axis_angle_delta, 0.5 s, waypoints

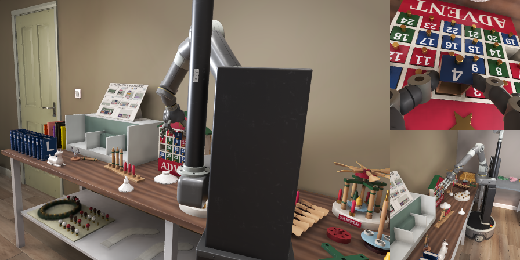R 592 432 273, 57 -6 -82, 10 100 -1, 37, tips 0 -32 175, 30 96 176, 0 29 177, -30 94 177. Base. Camera -684 -17 517, 95 27 -16, 28 -96 5

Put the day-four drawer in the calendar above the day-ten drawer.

position: 1.0 -0.4 0.0; rotation: -0.09 -0.30 0.95 1.6; gripper: 2.3; thumb: 0.0 3.0 -1.3; index: 0.0 0.0 0.0; middle: 0.0 -4.4 -2.1; ring: 0.0 0.0 0.0
base: 0.0 0.0 0.0
